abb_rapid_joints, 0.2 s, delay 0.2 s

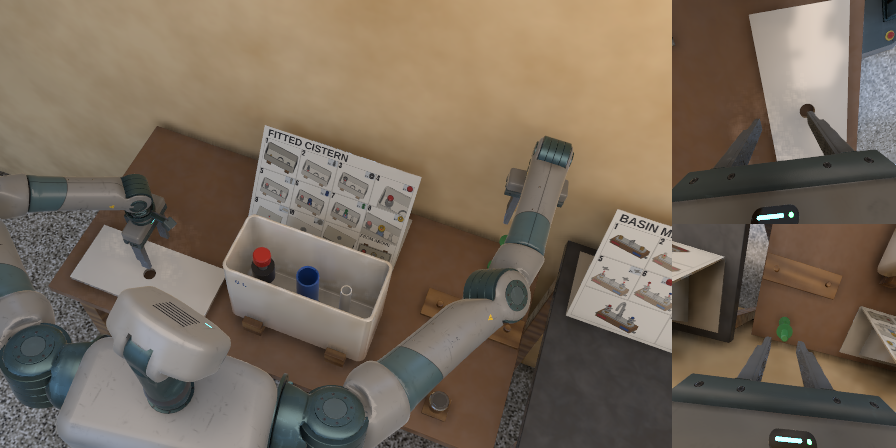R joints 72 39 -41 40 -128 100 173, 739 -572 249, 0 0 -100, 4 100 0, 47. L joints 79 49 -110 102 -104 64 -42, 558 311 68, 0 0 -100, -99 16 0, 85. Torso joints 757. Base. Camera -211 -263 1643, 52 7 -85, 20 -98 4
T_ROB_R: MoveAbsJ [71.9,38.9,-41.4,39.6,-128.1,100.4,173.3], vmax, fine, tool0;
T_ROB_R: g_MoveTo 47.3;
T_ROB_L: MoveAbsJ [79.0,49.5,-110.1,102.0,-104.4,63.9,-41.8], vmax, fine, tool0;
T_ROB_L: g_MoveTo 84.7;
Set_torso [757.3];
Set_base [0.0,0.0,0.0];

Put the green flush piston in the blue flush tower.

T_ROB_R: MoveAbsJ [69.7,38.3,-41.5,38.2,-128.0,97.2,172.9], vmax, fine, tool0;
Set_base [0.0,0.1,0.0];
